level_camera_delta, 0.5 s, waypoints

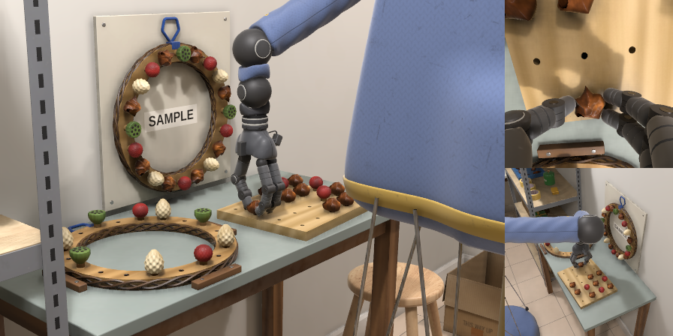R 11 498 1619, 2 100 -2, 67 -3 -74, 35, tips 0 -29 176, 15 28 178, -15 28 178. Base. Camera 546, 0 25 97, 100 0 0

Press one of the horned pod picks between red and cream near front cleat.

R500500500500500500481t500507498i500494498m500495498 B500500500
